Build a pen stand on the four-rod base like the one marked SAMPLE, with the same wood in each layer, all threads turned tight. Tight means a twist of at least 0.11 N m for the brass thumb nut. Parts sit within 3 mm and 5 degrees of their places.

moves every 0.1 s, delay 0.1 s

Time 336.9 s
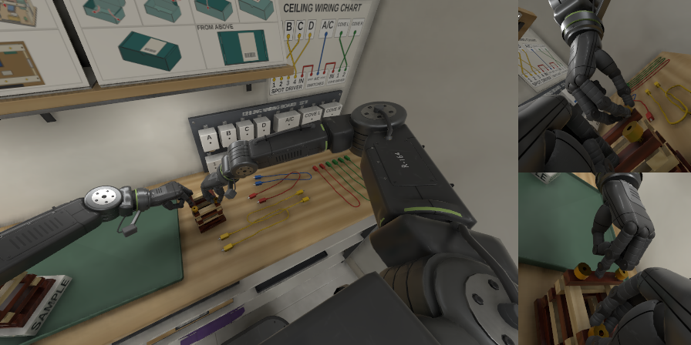C544 R463606331500600500403500524008t513529604i520548604m505552604r492533552l482533547e558543330 L443608329541588526426548453000t517463568i515460605m505463563r492466556l481467550e380565242 E475544

Rt504532483i497485493m500485493r500500498l500500498
Rt504530484m500486493r500500498l500500498
Rt503527486i498487494m499487494r500500498
Rt504530484i497486494m498485493r500501498l500501498
Rt504533481i497485493m498484492
R499500501500501500500
R498500502500510500500i498484492r499501499l500501499
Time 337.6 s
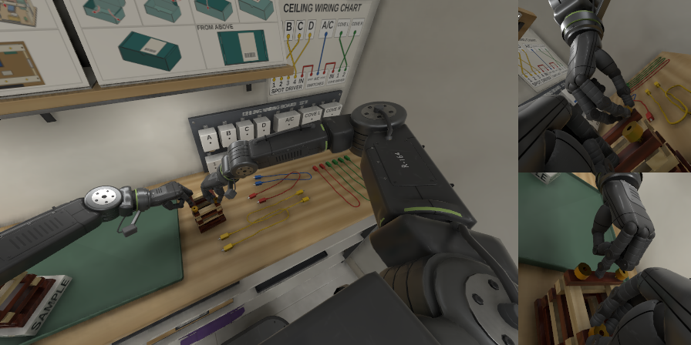C544 R463606331500600500403500524008t513530604i519548605m503551604r492534548l482534543e558543330 L443608329541588526426548453000t517463568i514460605m505463563r492466556l481467550e380565242 E475544

R498500502500520499500
R498500501500531499500
R497500501500540500500i495494497m503484491r500501500
R497500502500545500500
R497499502501548501500e472501504
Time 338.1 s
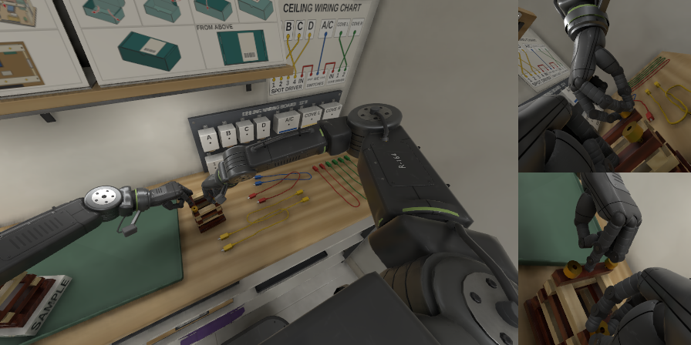C544 R464607331501600499414501551002t511532603i522541601m503553604r491535547l482535542e556545330 L443608329540588526426548453000t517463568i514460604m505463563r492466556l481467550e380565242 E475544

R497500503501549500500t508529484i498498499m498480491e463489503
R498500503501549500500t511528484i499500500m497479490e455476500 Li505521488
R499500503500548500500t513528484m497475487e448466495 Li505522488
R499500504500546499500t512528484i500503502m498474486e449458491
R501499504501534499500t510529484i500501502m498472485e460466490 L500516499
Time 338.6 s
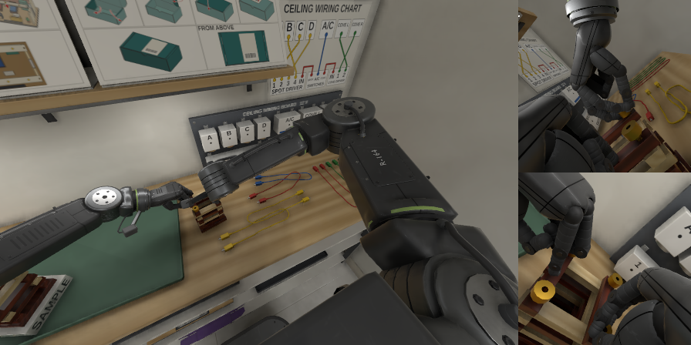C544 R463607331499600499464501593000t510535602i518537600m506557605r492536547l482535542e542540331 L443608329541587526426548453000t517463568i514458605m505463563r492466556l481467550e380565243 E475544

Re477479493
Rt505528484i500499500 Li505524487
L501515500i505525486
hold
Li506526486
